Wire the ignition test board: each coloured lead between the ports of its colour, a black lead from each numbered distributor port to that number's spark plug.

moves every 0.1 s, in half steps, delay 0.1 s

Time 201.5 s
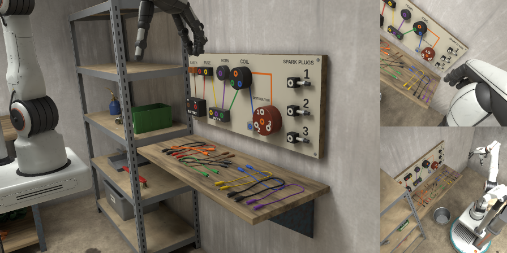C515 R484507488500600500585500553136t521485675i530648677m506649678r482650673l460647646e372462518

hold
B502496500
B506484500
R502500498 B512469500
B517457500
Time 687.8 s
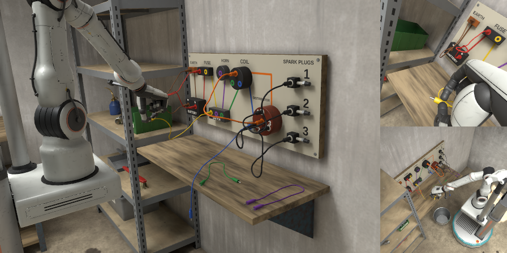C515 R452586617499599517554486583000t525551655i527576657m509564589r486561579l469560572e403462502

R522458505504532515500
R521458507506532517500
R521458509506532517500
R521460509506532517500
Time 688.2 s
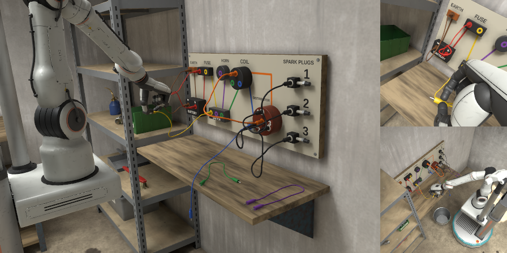C515 R455577619491597521573492568000t525551655i527576657m509564589r486561579l469560572e402462500

R521462511504532517500
R522460513506534517500
R520462513506534517500
R519464511506532517500
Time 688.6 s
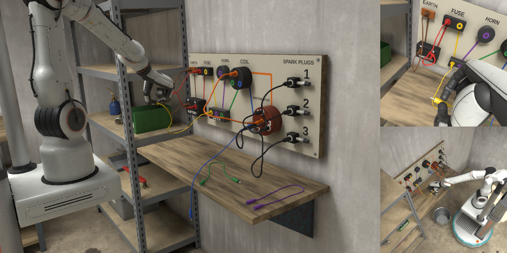C515 R460569623484594529588501547000t525551655i527576657m509564589r486561579l469560572e402462500

R518464513506532517500
R520464513506532517500
R518466513506532517500
R519466511506532515500
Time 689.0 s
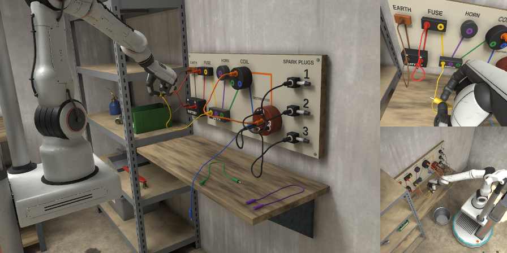C515 R464561627479590538596512525000t525551655i527576657m509564589r486561579l469560572e403462502

R518466513506534515500
R518468513506534517500
R518470513506532517500
R520472515506532515500
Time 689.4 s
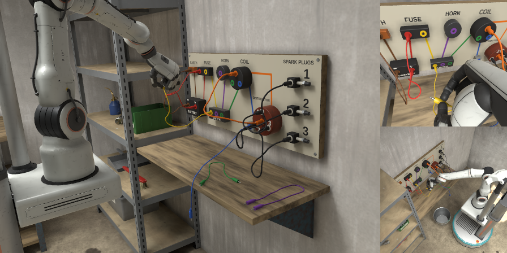C515 R468553630479586547597524501000t525551655i527576657m509564589r486561579l469560572e405463505

R522476517506534515500
R522482519504534517500
R524484519504532517500
R526486520504534517500
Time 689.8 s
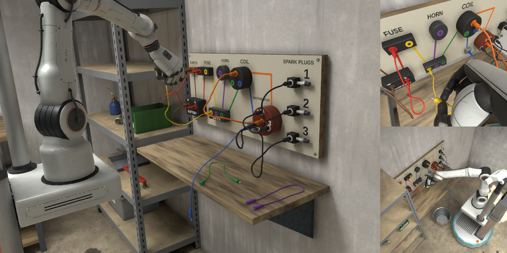C515 R473548635482581555591536478000t525551655i527576657m509564589r486561579l469560572e408464511

R526490520504534515500
R525494522504532515500
R525494522504534515500
R527494522504534515500
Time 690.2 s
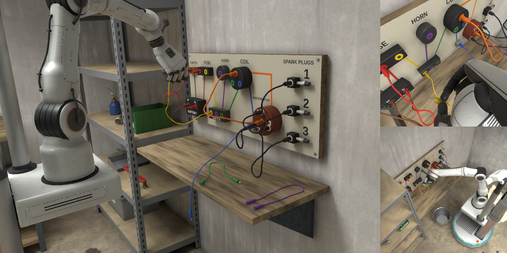C515 R479546641487578562577547457000t525551655i527576657m509564589r486561579l469560572e412466519

R527494522506534515500
R524496519506534513500
R520496519506534513500
R518496517506534513500
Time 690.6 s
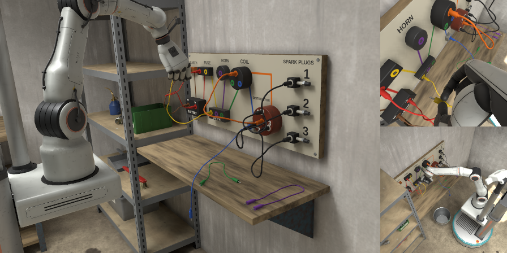C515 R485544646495575566558556441000t525551655i527576657m509564589r486561579l469560572e417469528

R522498517507532511500
R529498522507528509500
R533498525503518504500
R535496525502508502500
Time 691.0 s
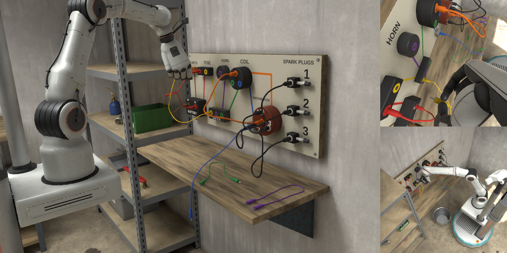C515 R490544651506572569537563432000t525551655i527576657m509564589r486561579l469560572e421474535

R524496515
hold
Rt505526485
Rt504522489i504480487m500501499r499501499
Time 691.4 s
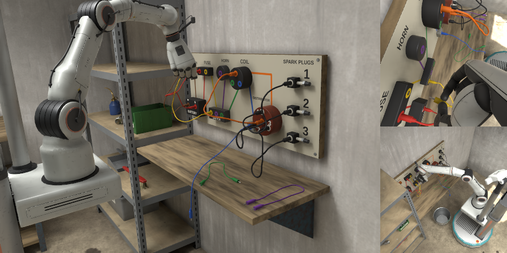C515 R496543656507572569534564431000t525551655i527576657m509564589r486561579l469560572e425478541

Rt504517491i503483490m500501497r499502498l500501498
Rt502513494i502488493
Rt502512494m500500499r500500499l500500499
Rm500500501l501499501
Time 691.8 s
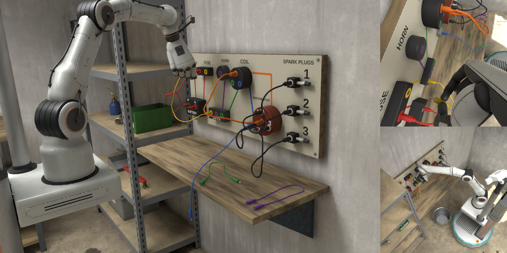C515 R496543656507571570534564431000t525551655i526576657m509565587r485563578l468561570e425478540

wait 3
Rm500499501r500500501l501500501
hold
R510498501500496500500
R527498510499488504500
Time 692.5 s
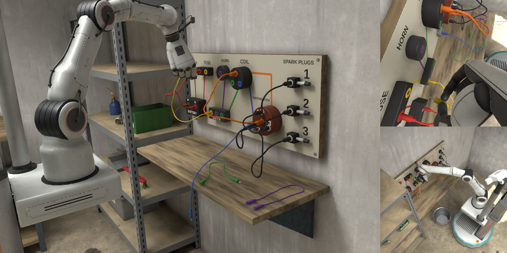C515 R496543656507571570534564431000t525551655i526576657m509564588r486562579l469560572e426478541

R538500515499482506500
R542500518499480506500t503515492i503486491
R534498515499484504500t503518491i504484490
R523498509500490502500t503520489i504481488
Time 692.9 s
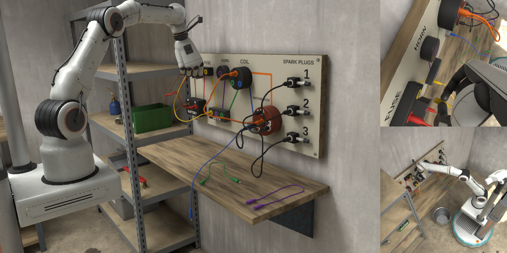C515 R503543659497573569540564434000t525551655i526576657m509564588r486562579l469560572e432484546

R512498504502494500500t503523487i504479486
Rt503525485i505477484
R499498496t504526485i505476483
hold
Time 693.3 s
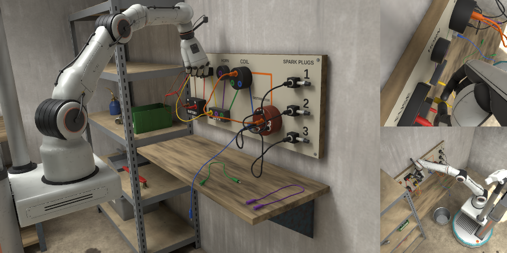C515 R506543661492573568542565436000t525551655i527576657m509564588r486562579l469560572e436488549

hold
hold
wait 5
R501500496
R504502499
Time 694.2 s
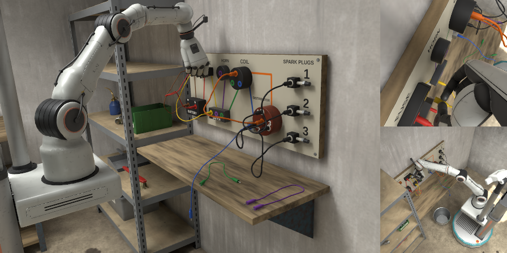C515 R506543661492572569542565436000t525551655i527576657m509564588r486562579l469560572e435488549

R506502501
R506502501
R504498499
R503498496
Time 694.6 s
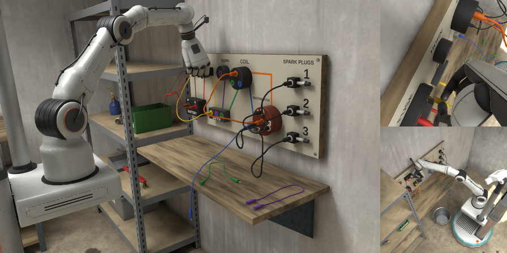C515 R507543663492572568542565436000t525551655i527576657m509564588r486562579l469560572e437490550

R503500496
R504500499
R504498499
hold
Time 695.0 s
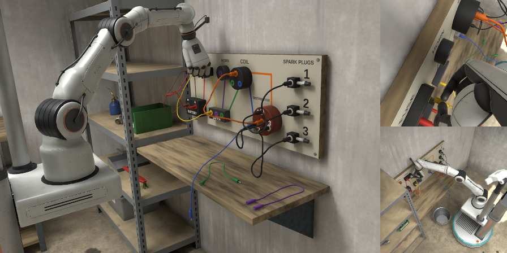C515 R508544663492572568542565436000t525551655i527576657m509564588r486562579l469560572e437491551

R503498496
hold
hold
R499500494
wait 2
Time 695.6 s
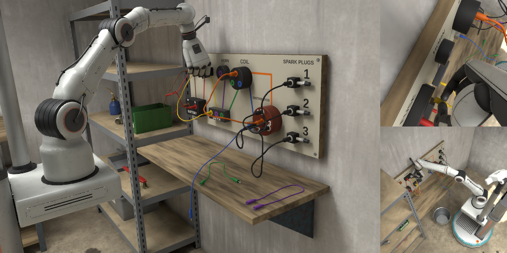C515 R508544663492572569542565436000t525551655i527576657m509564588r486562579l469560572e437491551

R499498496
hold
hold
R501496494497500504500
R501494494495500507500
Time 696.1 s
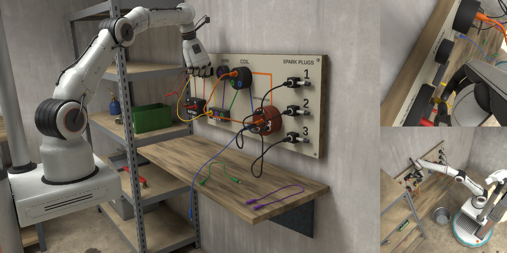C515 R508544663492573568542565436000t525551655i527576657m509564588r486562579l469560572e438493552

R504496497495498507500
R506496497495498507500
R508498497
R506500497
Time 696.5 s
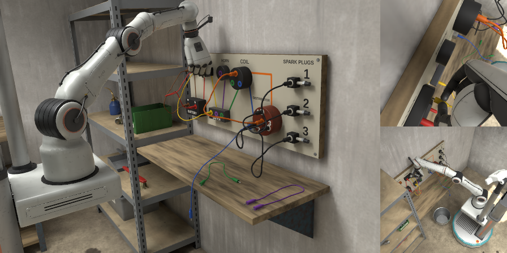C515 R509543663488575565539564434000t525551655i526576657m509564588r486562579l469560572e443502557

R505500495502500500500
R507502495t504525485i506475482
hold
hold
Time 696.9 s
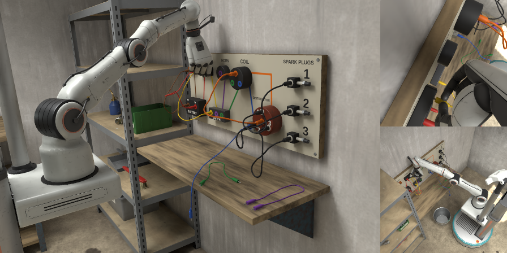C515 R510543664487575565538565433000t523552654i526577658m509564588r486562579l469560572e446510561

R501502492
hold
hold
R499502490500498498500
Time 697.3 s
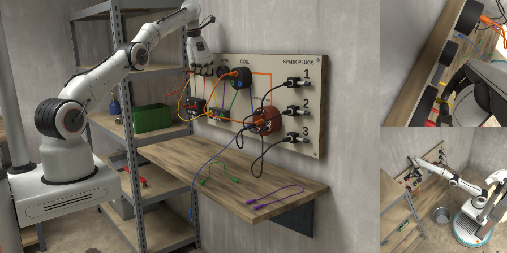C515 R510543665487575565537565434000t521552654i526577658m509564588r486562579l469560572e447513562

Rt505519490i505480487e498498500
R494500487t502507497i502492496
R484500484t500499500i500501500
R482500483t500499500
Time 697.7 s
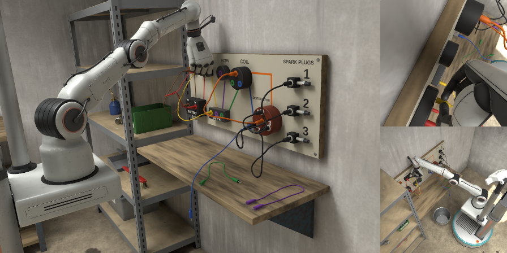C515 R510543664487575565538565434000t522552654i526577658m509564588r486562579l469560572e446508560

Rt499498499i499502500
Rt499498500i499503500
R495502491500500498500t500494500i499507500m500499503r500499502l500499502
R491502491505502495500t501495500i499510499m500499508r500500505
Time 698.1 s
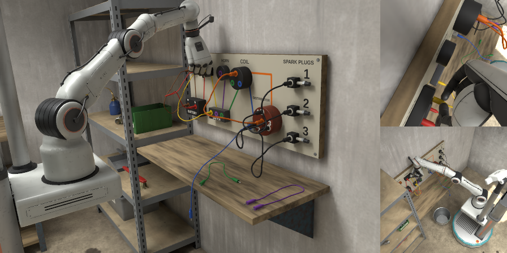C515 R509543663487575565538564434001t521549654i526580658m509564588r486562579l469560572e442500557

R487502488508504489500t502497500i499506499m500498512r500499506l501497507
R484502486508506487500t502500500m500498510r500497510l501498504
R484504486510506485500m499500508l501498508
R483506488510506483500m499500503r500499503
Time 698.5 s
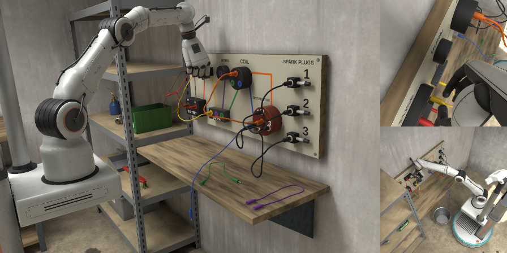C515 R507543662493572569541565436008t523545654i525588657m509561600r486560586l469557577e436490550

R482504487510508483500m500500503r500500503l501499506
R485504488510508487500m500501503
R491502491505504493500
Rr500499502
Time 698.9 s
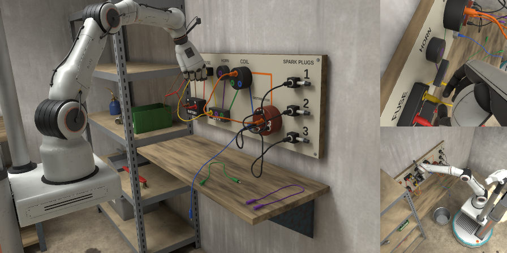C515 R505544661505566575545565439007t524546654i525588657m509561604r486558592l470555584e428479541

hold
hold
Rt501504500i501495499
hold
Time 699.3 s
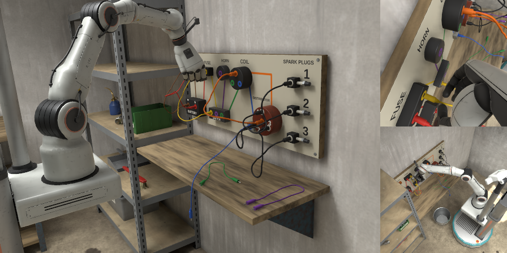C515 R504545661506566575546565439008t524546654i525588657m509562605r486557594l470555584e428479541

Rt501504500i501494499
Rt500503500i500495500
Ri500496500
Rt500503500i500496500
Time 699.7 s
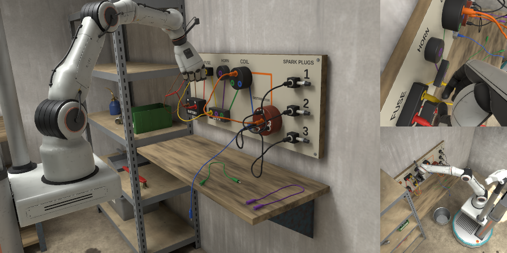C515 R504545661506566575546565439000t524550654i526581656m509562605r486557594l470555584e428479541

Rt500503500i501495500
Rt500504500
Rt500504500i500495500
Rt500505500i500495500
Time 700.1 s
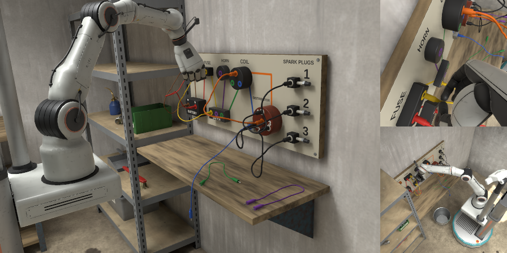C515 R504544661506566575546565439000t524553655i527577657m509562605r486557594l470555584e428479541

Ri500495499
Rt500500499i501495498
Rt501508495i502492495m500500499r500500499l500500499
Rt503518490i504483489m500500495r500500496l501501497
Rt504527484i505477483l501501496
Rt504525485m500500495r500500496l501501496
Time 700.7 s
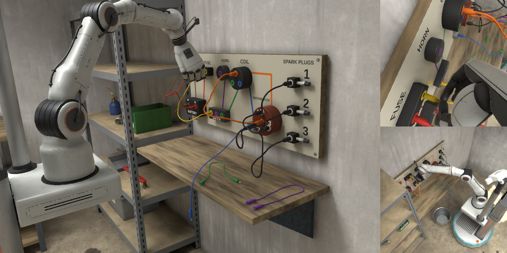C515 R504545661506566575546565439000t525557654i527572655m509562602r486557592l470556583e428479541

Ri505479485m500500496r500500496l501501496
Rm500500496r500500496
Rm500500496r500501496l500501497
R499496496m500500496r500501496l500501497
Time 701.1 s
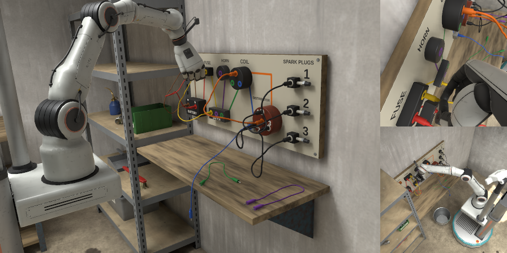C515 R504545661506566575546565439000t525557654i527572655m509562598r486557587l470557578e428479541

R498492498m500500496r500501496l500501497
R496490501t504525486m500500496r499501496l500501497
R497488504m500500496r499501497l500501497
R499488504m500501497r499501497
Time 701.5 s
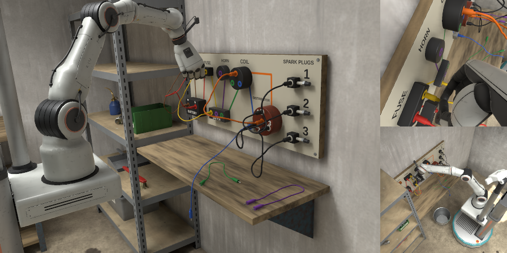C515 R504544661506566575546565439000t525557654i527572655m509562593r486558583l470558575e428479542

R502490502i505478485m500502498r500502498
R504492503t504524486
R506494503m500501499r500502499
R508494503
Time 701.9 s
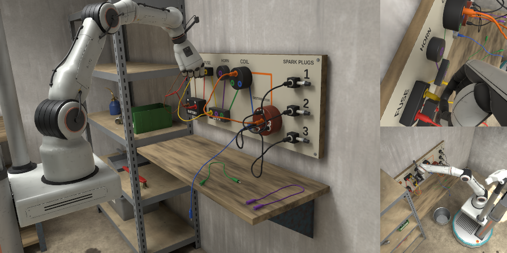C515 R504543662506567574545565439000t525558654i527572655m509564589r486560580l469559573e428480542

R510494503
R511494506
R513494506
R515494508
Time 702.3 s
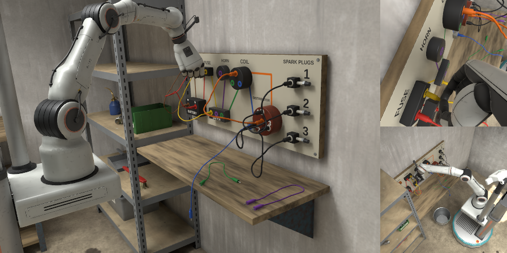C515 R504543662506566575545565439000t525558654i527572655m509564589r486561580l469559572e428480543

R517494508
R519494509
R521494511
R523494511
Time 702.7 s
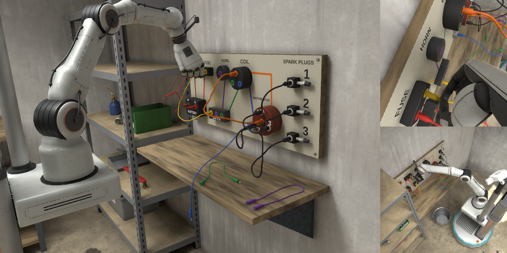C515 R504543662506566575544565438000t525558653i527573655m509564589r486561580l469559572e429481543

R525494511
R526494514
R528494514
R530492514
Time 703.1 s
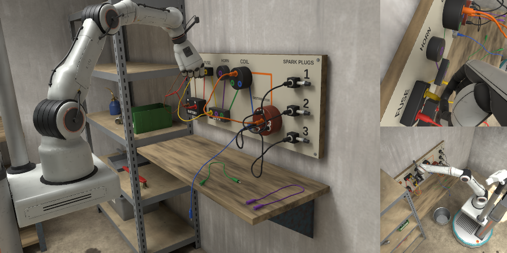C515 R504543663506566575544565438000t525558653i527573655m509564589r486561580l469559572e429481544

R530492514
R530492514
hold
hold
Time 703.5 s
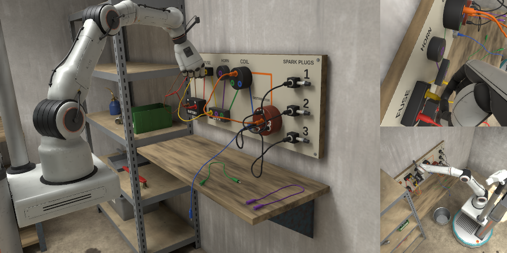C515 R504543663506566575544565438000t525559653i527573654m509564589r486561580l469559572e429482544

R521494509t504521487i505479487m500499501
R512496502t502509494i502492494m500497504r500499502l501498503
R506496497t500490502i499511501m500498511r500497508l501497508
R501498494t499482502i497520502r500497512
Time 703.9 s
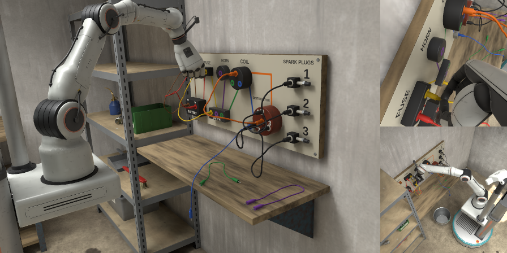C515 R505543663507566575545565439000t525558653i527573654m509562591r486560581l469558574e429480543

Rt500479503i497522503m500500507r500498510
Rt500486501i497517502m499500503r500499506l500500502
Rt500496500i499504500m499500506r500500503l500500502
R495496493t500501500i500498500l500500502
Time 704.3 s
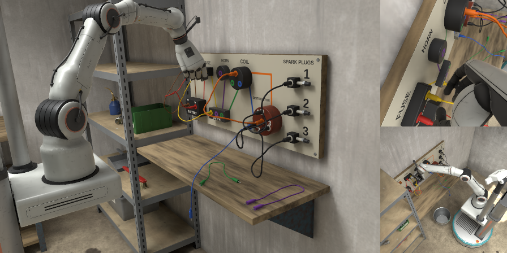C515 R505543662506566575545565439020t524538655i524596656m509562601r486557592l469556581e429480543

R491488479l500500503
R485478460l501500502
R480466441500494498500
R474464426501488496500l501499501
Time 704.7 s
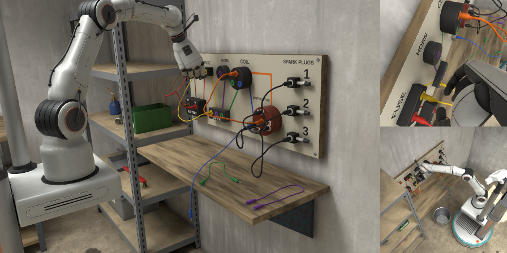C515 R502539655505566575547565440017t524540655i524594657m508562605r486557594l470556584e425475535

R470466411501480492500
R469468403499474490500
R473470398500470488500
R478476394500468488500
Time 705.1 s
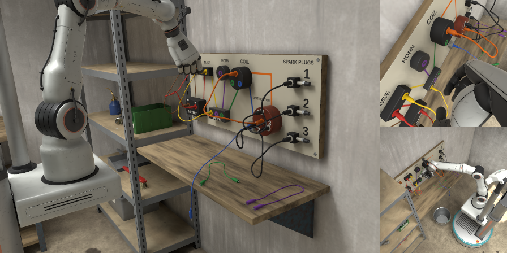C515 R496533639498565576560562449017t524540655i524594657m508562605r486557594l470555585e417467520

R491486398499470490500
R504494408499474490500
R513500415499476492500
R517502422499478492500
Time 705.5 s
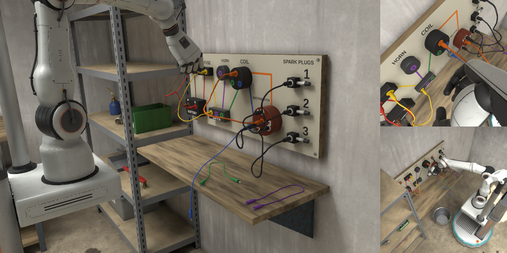C515 R495531618487565575574556464017t524540655i524594657m508562605r486557594l470555585e406462503

R520504428501480492500
R519506432501482492500
R517506436499482494500
R514504437499482492500
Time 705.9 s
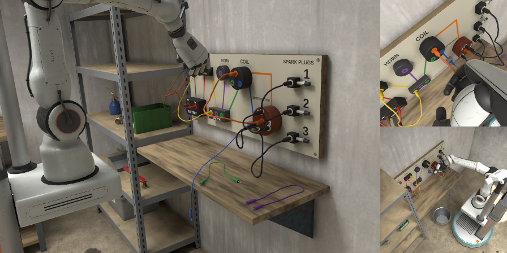C515 R499532603480565573582552476017t524540655i524594657m508562605r486557594l470555585e401462497

R516504438499482492500
R516504440501484494500
R516504440501484494500
R514504439499484494500
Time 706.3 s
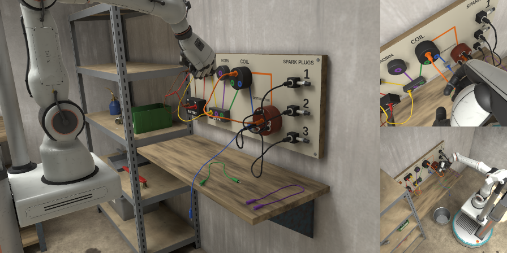C515 R502533591473566570587548488017t524540655i524594657m508562605r486557594l470555585e398462495

R514504439499484494500
R516504438501484492500
R516506438501482492500
R516508438501482494500
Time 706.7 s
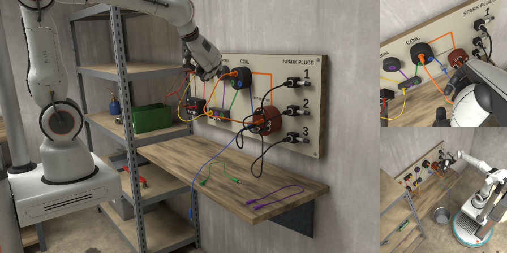C515 R506534576468568566591542501017t524540655i524594657m508562605r486557594l470555585e398462496

R516510438501482494500
R519512436501482492500
R519514436501482492500
R519520434501480492500
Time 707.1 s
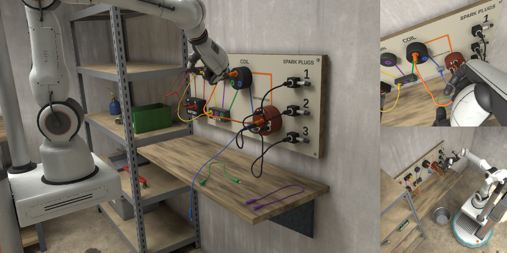C515 R509536565464569563592538512017t524540655i524594657m508562605r486557594l470555585e401462497

R521524436501480492500
R523528434499478492500
R523528430499478492500
R524530427501478492500
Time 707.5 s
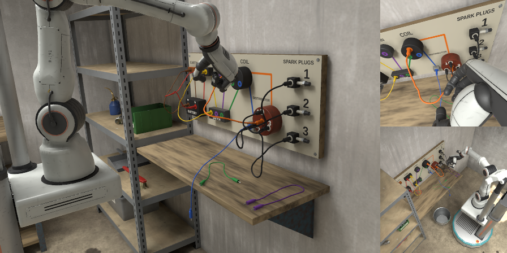C515 R514541551458571557591532527017t524540655i524594657m508562605r486557594l470555585e409462497

R524532427501478492500
R527534421501476490500
R527534417501474490500
R528536415501472490500
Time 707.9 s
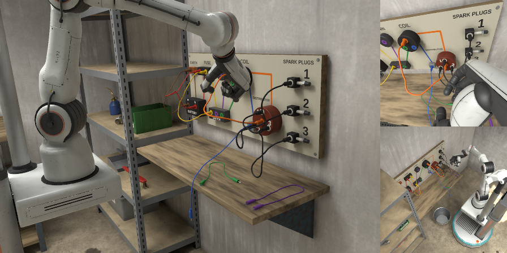C515 R520548535454573550587526542017t524540655i524594657m508562605r486557594l470555585e421465494

R530538413501470490500
R532540411502470488500
R534548414502470488500
R537560422502468488500
